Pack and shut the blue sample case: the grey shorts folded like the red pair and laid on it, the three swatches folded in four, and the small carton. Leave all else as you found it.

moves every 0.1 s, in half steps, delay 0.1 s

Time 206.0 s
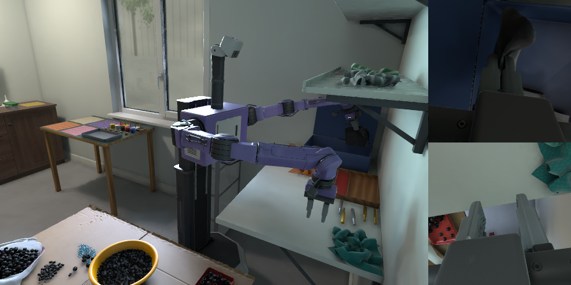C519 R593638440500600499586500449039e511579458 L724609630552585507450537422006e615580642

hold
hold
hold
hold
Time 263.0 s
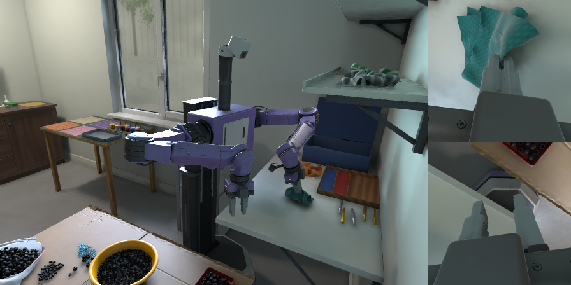C519 R524638445500600500403500474033e440576447 L599647503538590519451537422003e620576561

L488516478497500503500
L475532455493500504500e483530469
L462544438491500507500e473546454
L460546432489500507500e471548456
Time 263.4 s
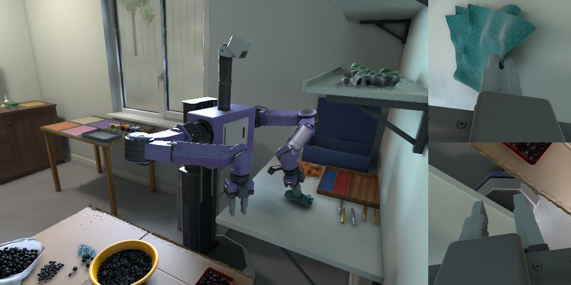C519 R524638446500600500403500474033e440576447 L597650498537591517450535421003e619578559

L459548435486500508500e473548462
L465546441484500509500e479548475
L475532461488500508500
hold
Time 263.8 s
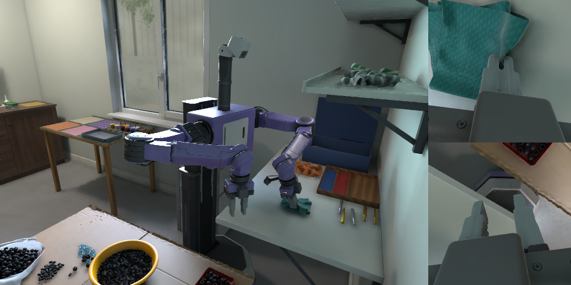C519 R524638445500600500403500474033e440576447 L590658487533594510449527418004e614586552

hold
hold
hold
L499500496496500501505
L498500494495500504511
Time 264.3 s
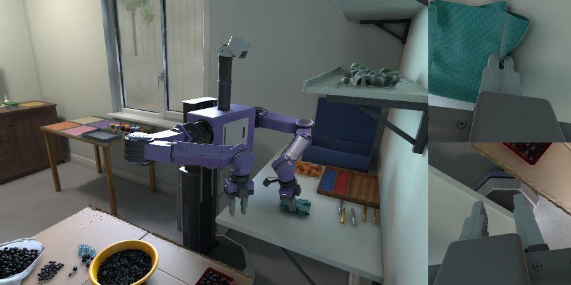C519 R524638445500600500403500474033e440576447 L589659486531595509448525418004e614588551

L496500493493500504500
L496500493493500504508
L496500493493500504500
L495500491493500504500
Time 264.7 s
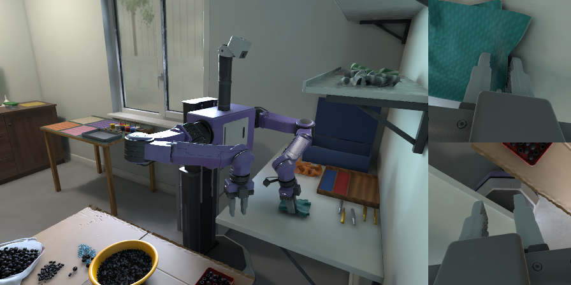C519 R524638445500600500403500474033e440576447 L589659484529595505448520417023e614589552

L492502486491500507500
L486502479489500507500
L484504473486500510500
L482500474486500510506e501518502
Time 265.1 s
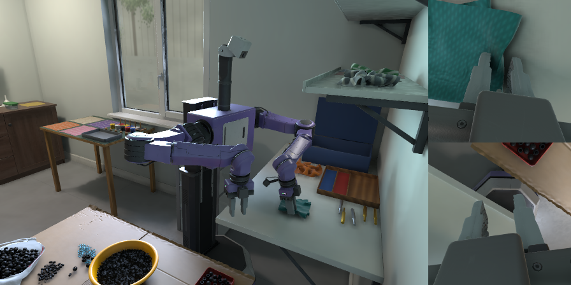C519 R524638445500600500403500474033e440576447 L587659481526597499447514416023e615590553

L487484483490500509500e507506509
L490464492494500508506e506496507
L492452500496500507500
L491446507498500509510
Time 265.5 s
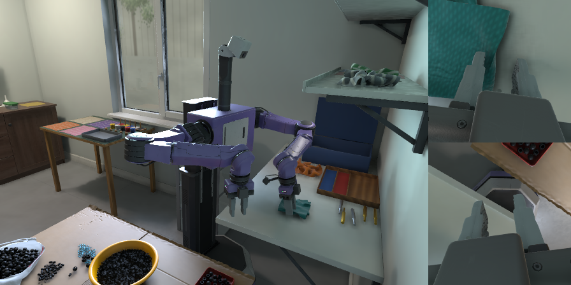C519 R524638445500600500403500474033e440577447 L585656478521598494447506416035e615591553

L489442528501500510500
L485434552502500514511e530462540
L482430571504500515500e535462551
L481434574505500517500e533468553
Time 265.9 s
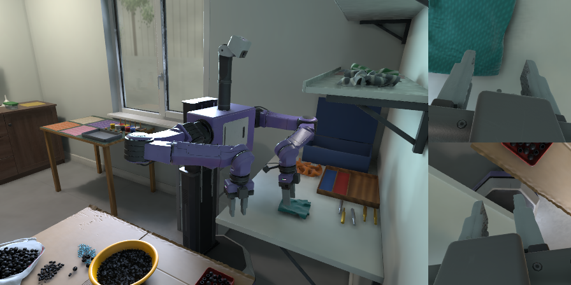C519 R524638445500600500403500474033e440576447 L583645484514599493447502415056e618585557

L485454552e520476534
L492478525
L498496507
hold
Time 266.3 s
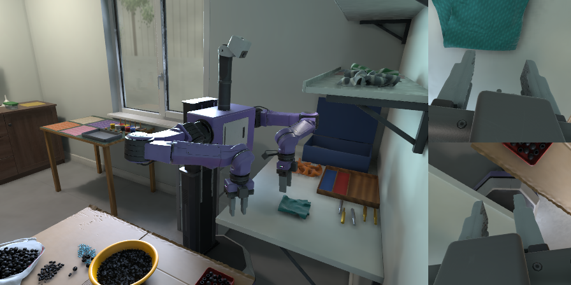C519 R524638446500600500403500474033e440576447 L580638492507600495446499416056e623581564

hold
L521504515502512501500
L539508529503526503500
L555510541505536505500e531530558
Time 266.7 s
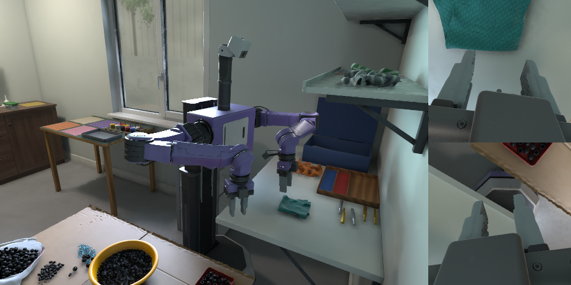C519 R524638445500600500403500474033e440576447 L582638493507600495444500417056e623581565

L556512545505538505503e530534562
L556512545505536503500
L553512543505536503500
L553510541505536503500
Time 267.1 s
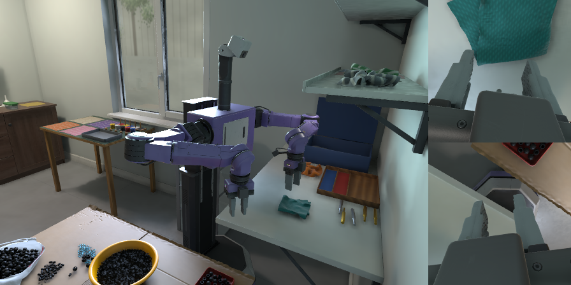C519 R524638445500600500403500474033e440576447 L592640501503600497426500432059e628586576

L555510543505538505500e517522560
Re500500500 L555512543505538503500e514526556
L553512541505536503500e508526552
Re502490499 L535504528502524501500
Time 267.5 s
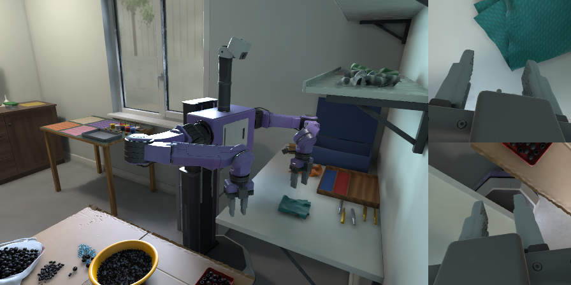C519 R524638445500600500403500474033e440578447 L601642509501600499413500451059e631590586

hold
L503502503
hold
hold
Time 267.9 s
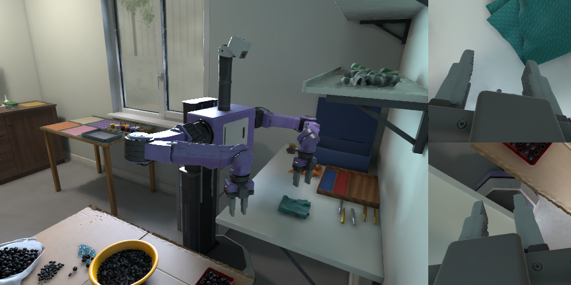C519 R524638445500600500403500474033e440576447 L604643511500600500409500458059e632592591

L510516476500510500490
L520534453500520500478
L527548432500526500500
L527546432500526500500
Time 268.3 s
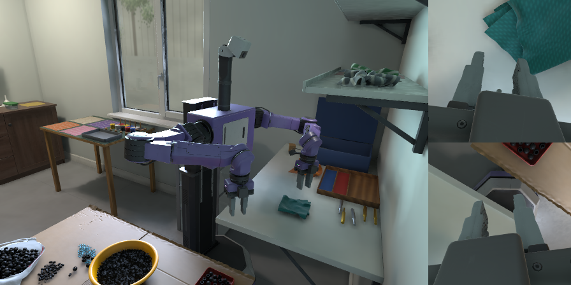C519 R524638446500600499403500474033e440576447 L607646507500600500406500465037e631594588

L518532453500518500500
hold
L503504495
hold
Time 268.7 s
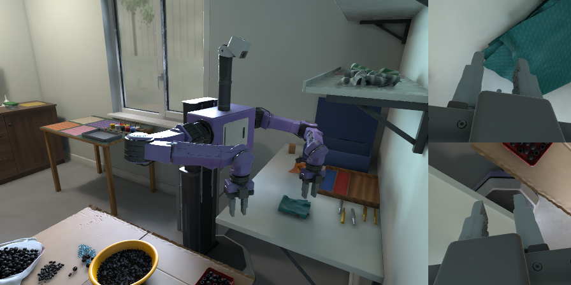C519 R524638445500600500403500474033e440576447 L610652499500600501403500474037e629597580

hold
L506516478500490500493
L512534461500482500500e486522471
L512542461500484500500
